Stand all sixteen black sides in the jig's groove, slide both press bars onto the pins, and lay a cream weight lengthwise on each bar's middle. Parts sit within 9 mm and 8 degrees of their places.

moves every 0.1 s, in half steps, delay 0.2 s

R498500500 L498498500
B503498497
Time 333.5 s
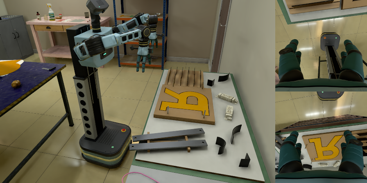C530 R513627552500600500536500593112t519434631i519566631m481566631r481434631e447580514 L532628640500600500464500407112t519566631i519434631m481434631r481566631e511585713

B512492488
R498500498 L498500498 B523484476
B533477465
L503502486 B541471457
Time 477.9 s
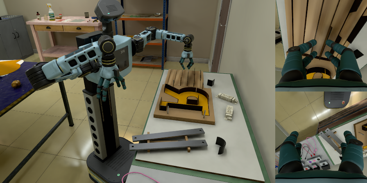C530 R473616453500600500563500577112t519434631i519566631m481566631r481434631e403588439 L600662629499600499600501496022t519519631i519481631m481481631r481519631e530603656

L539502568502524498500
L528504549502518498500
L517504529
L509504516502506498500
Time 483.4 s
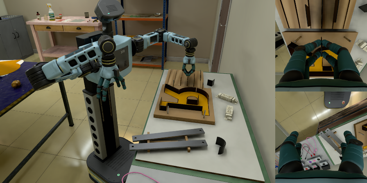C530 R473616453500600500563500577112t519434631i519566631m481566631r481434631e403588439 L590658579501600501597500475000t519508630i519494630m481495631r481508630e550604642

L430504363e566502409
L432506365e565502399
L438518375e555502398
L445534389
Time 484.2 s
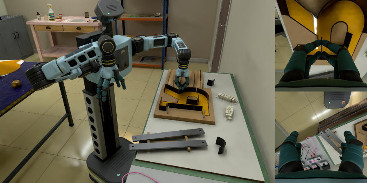C530 R473616453500600500563500577112t519434631i519566631m481566631r481434631e403588439 L572664540500600501597500475000t519508630i519494630m481495631r481508630e567607615

L496538500
L496524500
L498510500
hold
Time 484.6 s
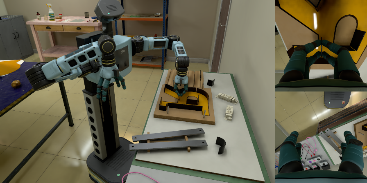C530 R473616453500600500563500577112t519434631i519566631m481566631r481434631e403588439 L571673538500600500597501475000t519508630i519494630m481495631r481508630e567610614

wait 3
L500500502
L500500504
hold
hold
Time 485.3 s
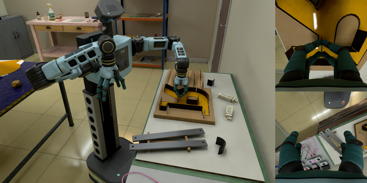C530 R473616453500600500563500577112t519434631i519566631m481566631r481434631e403588439 L571674538500600500597500475000t519508630i519494630m481495631r481508630e567610614

hold
hold
L494500502500498500500
L490502502
L486504503
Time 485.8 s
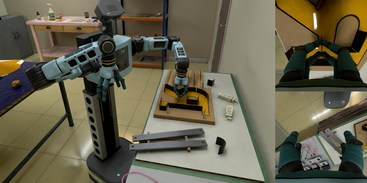C530 R473616453500600500563500577112t519434631i519566631m481566631r481434631e403588439 L571674538500600500597500476000t519508630i519494630m481495631r481508630e567610614

L484504503500498500500
L486506503
L492508504500498500500
L496512502
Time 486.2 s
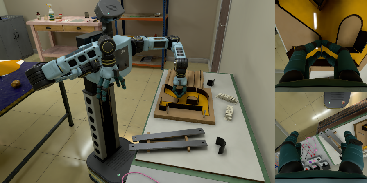C530 R473616453500600500563500577112t519434631i519566631m481566631r481434631e403588439 L569675539500600500597500477000t519508630i519494630m481495631r481508630e567610615

L498514502
L498514502
L498514502
L498514502
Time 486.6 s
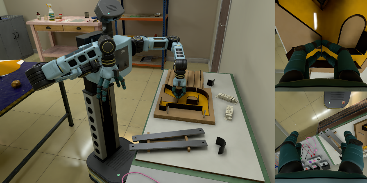C530 R473616453500600500563500577112t519434631i519566631m481566631r481434631e403588439 L569677539500600500597500477000t519508630i519494630m481495631r481508630e567611614

L498514502
L500512502
L500508500
hold
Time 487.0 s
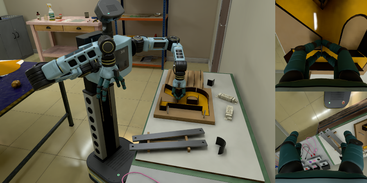C530 R473616453500600500563500577112t519434631i519566631m481566631r481434631e403588439 L568679539500600500597501477000t519508630i519494630m481495631r481508630e567612614

Li500516491r500483490
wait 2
Lt500494498i500509496m500510495r500490496
Lt500499500i500501500m500501500r500499500
Lt500502500i500498500m500498500r500502500
Lt500504500i500496500m500496500r500504500
Lt500506500i500492500m500491500r500506500
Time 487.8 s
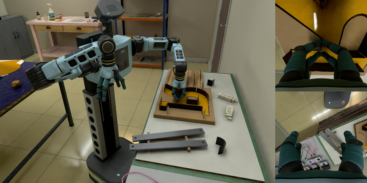C530 R473616453500600500563500577112t519434631i519566631m481566631r481434631e403588439 L569680539500600500597500477000t519509631i519493631m481493631r481509630e567612614

Lt500506501i500492500m500491500r500506501
Lt500503500i500494500m500494500r500503501
Lt500501500
L498496502t500502500i500497500m500498500r500502500
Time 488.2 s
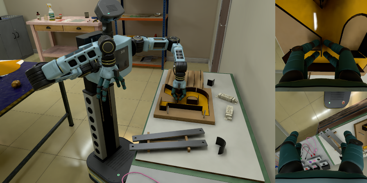C530 R473616453500600500563500577112t519434631i519566631m481566631r481434631e403588439 L569680538500600500597500477013t519515631i519486631m481486631r481515631e567612614

L498488502m500498500r500502500
L498476502t500503500i500497500m500497500r500504500
L498458502r500503500
L500440510t500502500
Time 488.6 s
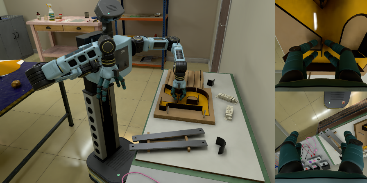C530 R473616453500600500563500577112t519434631i519566631m481566631r481434631e403588439 L569679539500600500597500477018t519517631i519483631m481483631r481517631e567611614

L501426526
L502426552
L504440584
L505458612
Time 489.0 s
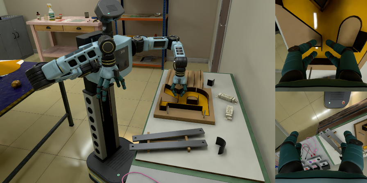C530 R473616453500600500563500577112t519434631i519566631m481566631r481434631e403588439 L569670541500600500597500477022t519519631i519481631m481481631r481519631e565608619

L506476628502502500500
L506490636
L508496638
L508500636
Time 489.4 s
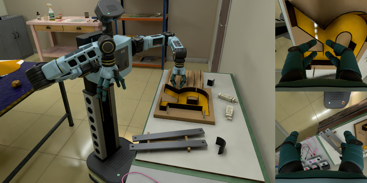C530 R473616453500600500563500577112t519434631i519566631m481566631r481434631e403588439 L570663558500600500597500477022t519519631i519481631m481481631r481519631e555605636

L506500632502502500500e396492587
L505500620e403494570
L503500604e413500554
L502502584
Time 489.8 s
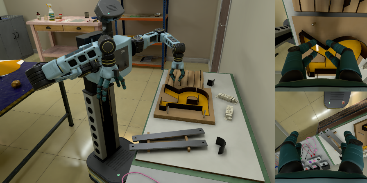C530 R473616453500600500563500577112t519434631i519566631m481566631r481434631e403589439 L571663579500600500597500476022t519519631i519481631m481481631r481519631e538604651

L501504562
L500506540
L501506524
L499504512500500500500
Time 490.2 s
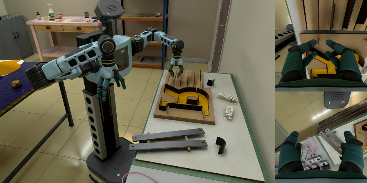C530 R473616453500600500563500577112t519434631i519566631m481566631r481434631e403588439 L572663593500600500597500476022t519519631i519481631m481481631r481519631e529603656

hold
hold
L498500502
hold
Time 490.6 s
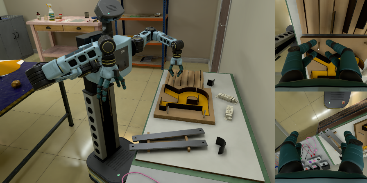C530 R473616453500600500563500577112t519434631i519566631m481566631r481434631e403588439 L572664595500600500597500475022t519519631i519481631m481481631r481519631e527603657

hold
L504502504
L510504510
L521508521
L535514532
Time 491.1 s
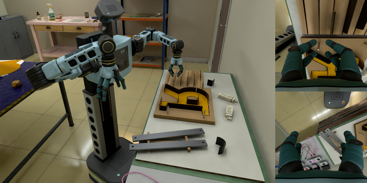C530 R473616453500600500563500577112t519434631i519566631m481566631r481434631e403588439 L573664595500600500597500475022t519519631i519481631m481481631r481519631e527603657

L548524542
L558534551
L556546549
L546554542
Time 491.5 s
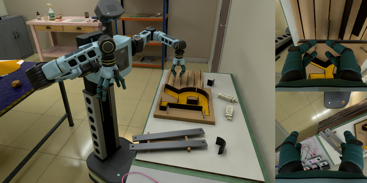C530 R473616453500600500563500577112t519434631i519566631m481566631r481434631e403588439 L580668601499600500597500475022t519519631i519481631m481481631r481519631e528603656

L529556527
L513552515t500495500i500505500m500505500r500495500e510506496
L502540506e508508496
L498528502t500495500m500505500r500495500
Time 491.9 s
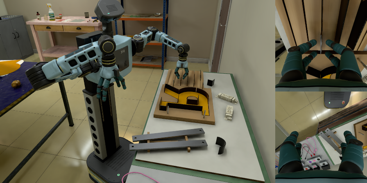C530 R473616453500600500563500577112t519434631i519566631m481566631r481434631e403588439 L586677606499600500597501475020t519518631i519482631m481482631r481518631e531603655

L498516500t500495500i500505500m500505500r500495500
Lt500495500i500505500m500505500r500495500
L498502500t500495500m500505500r500495500
Lt500495500i500505500m500505500r500495500
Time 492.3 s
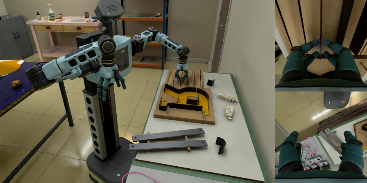C530 R473616453500600500563500577112t519434631i519566631m481566631r481434631e403588439 L586680607500600500597500475007t519511631i519488631m481488631r481512631e531603655

Lt500495500i500505500m500505500r500495500
Lt500495500i500505500m500505500r500495500
Lt500498499i500504498m500505498r500496498
Lt500493496i500511494m500512494r500489494
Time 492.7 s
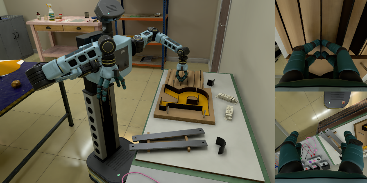C530 R473616453500600500563500577112t519434631i519566631m481566631r481434631e403588439 L586680607500600500597500475000t519507632i519491632m481492632r481508632e531603655

Lt500489493i500518490m500518489r500483490
Lt500488493i500518490m500519489r500481490
L498494500r500482490
L498486500t500489495
L498474500
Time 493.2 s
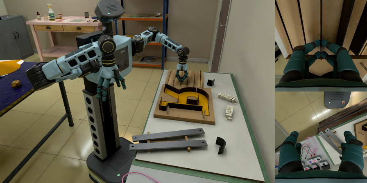C530 R473616453500600500563500577112t519434631i519566631m481566631r481434631e403588439 L586681607500600500597500475000t519506630i519493630m481493631r481507631e531603655

L498462500
L498444500
L498426502
L496418492
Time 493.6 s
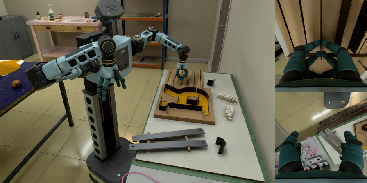C530 R473616453500600500563500577112t519434631i519566631m481566631r481434631e403588439 L586676607500600500597500475000t519506630i519493630m481493631r481507630e530603656

L495418476
L494430446
L494448414
L491466385
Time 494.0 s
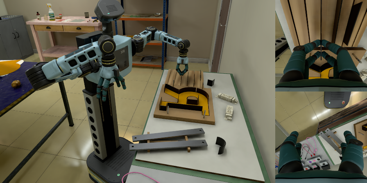C530 R473616453500600500563500577112t519434631i519566631m481566631r481434631e403588439 L586664604500600500597500476000t519506630i519493630m481493631r481507630e530603655

L488482369
L486492361
L486496359
L486498357
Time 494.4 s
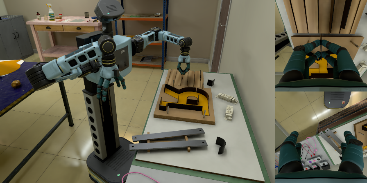C530 R473616453500600500563500577112t519434631i519566631m481566631r481434631e403588439 L585658586500600501597500475000t519506630i519493630m481493631r481507630e543603647

L486500357e588508402
Re500498500 L486502357e581504392
L486506357e573502383
L488516369
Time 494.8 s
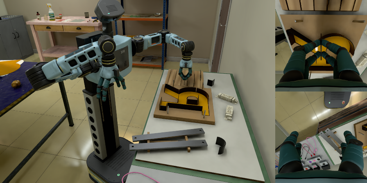C530 R473616453500600500563500577112t519434631i519566631m481566631r481434631e403588439 L583658563500600501597500475000t519506630i519493630m481493631r481507630e558605632

L489532385
L492550418
L494564452
L497566480
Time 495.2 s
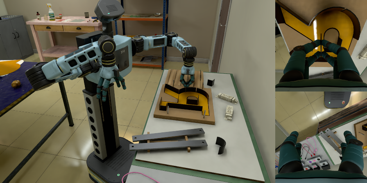C530 R473616453500600500563500577112t519434631i519566631m481566631r481434631e403588439 L582661542500600501597501475000t519506630i519493630m481493631r481507630e567607615

L498558494
L500542500
L500526502
hold
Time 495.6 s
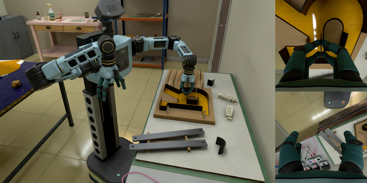C530 R473616453500600500563500577112t519434631i519566631m481566631r481434631e403588439 L581672538500600501597500476000t519506630i519493630m481493631r481507630e567610612

hold
hold
hold
hold
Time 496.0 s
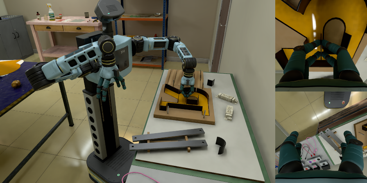C530 R473616453500600500563500577112t519434631i519566631m481566631r481434631e403588439 L582674538500600500597500475000t519506630i519493630m481493631r481507630e567610612

L502500502
L506502502
L510504502
L510506502500502500500
L506508502
L504510502
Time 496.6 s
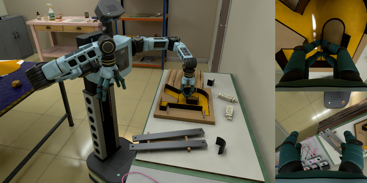C530 R473616453500600500563500577112t519434631i519566631m481566631r481434631e403588439 L583675538500600500597500475000t519506630i519493630m481493631r481507630e567610612

L500512502
L498514502
L498514502
L498514502
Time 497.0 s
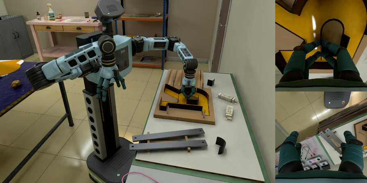C530 R473616453500600500563500577112t519434631i519566631m481566631r481434631e403588439 L584676538500600500597500475000t519506630i519493630m481493631r481507630e567611612

L498514502
L498514502
L498510502
hold
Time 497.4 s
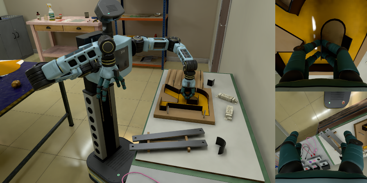C530 R473616453500600500563500577112t519434631i519566631m481566631r481434631e403588439 L583679538500600500597500475000t519506630i519493630m481493631r481507630e567612612

L500502500
hold
hold
hold
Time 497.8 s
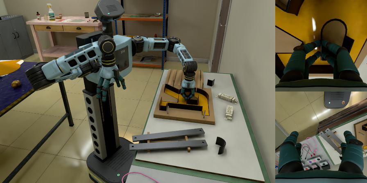C530 R473616453500600500563500577112t519434631i519566631m481566631r481434631e403588439 L583680538500600500597500475000t519506630i519493630m481493631r481507630e567612612

Lt500494497i500510495m500510495r500490495
Lt500499500i500501500m500501500r500499500
Lt500502500i500498500m500498500r500502500
Lt500504500i500496500m500496500r500504500
Lt500507500i500493500m500493500r500507500
Lt500507500i500493500m500493500r500507500
L498498502i500496500m500495500r500505500
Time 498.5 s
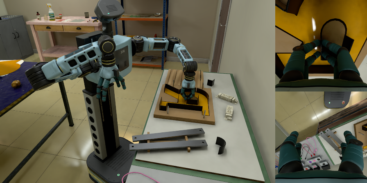C530 R473616453500600500563500577112t519434631i519566631m481566631r481434631e403588439 L583680538500600500597500475004t519510630i519490631m481490631r481510631e567612612

Lr500502500
L498494502t500503500i500498500m500497500r500503500
L498486502
L500470502t500503500i500497500m500497500r500503500
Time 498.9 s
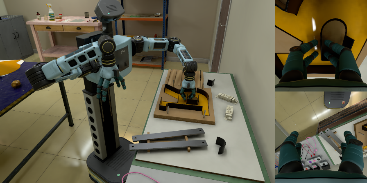C530 R473616453500600500563500577112t519434631i519566631m481566631r481434631e403588439 L583680538500600500597500475015t519516631i519485631m481485631r481515631e567612612

L500448502
L501430514
L508420540
L517428575
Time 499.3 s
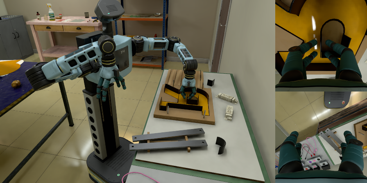C530 R473616453500600500563500577112t519434631i519566631m481566631r481434631e403588439 L584675538500600500597500475021t519519631i519482631m481482631r481518631e567610613

L525446607
L532468632
L536484644
L536492646
